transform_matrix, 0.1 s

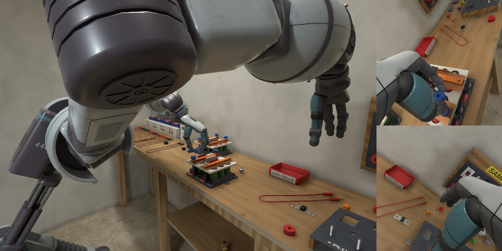R 583 -636 311, 0 0 -100, 100 0 0, 119, tips 21 -14 152, 30 130 154, 6 130 155. L 549 -118 152, -2 1 -100, -71 71 2, 16, tips 22 -40 152, 34 -77 155, 8 -77 154. Base. Camera -54 -834 464, 60 77 -20, 78 -62 -3
right matrix: 0.000 1.000 -0.003 0.583 1.000 0.000 -0.001 -0.636 -0.001 -0.003 -1.000 0.311; gripper: 0.119; thumb: 0.021 -0.014 0.152; index: 0.030 0.130 0.154; middle: 0.006 0.130 0.155
left matrix: -0.709 -0.705 -0.020 0.549 -0.705 0.709 0.012 -0.118 0.006 0.023 -1.000 0.152; gripper: 0.016; thumb: 0.022 -0.040 0.152; index: 0.034 -0.077 0.155; middle: 0.008 -0.077 0.154
base: 0.000 0.000 0.000

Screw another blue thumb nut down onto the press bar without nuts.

right matrix: 0.001 1.000 0.000 0.583 1.000 -0.001 0.000 -0.637 0.000 0.000 -1.000 0.312
left matrix: -0.597 -0.802 -0.010 0.547 -0.802 0.597 0.004 -0.169 0.003 0.010 -1.000 0.144; gripper: 0.001; thumb: 0.023 -0.052 0.149; index: 0.033 -0.070 0.153; middle: 0.008 -0.072 0.152
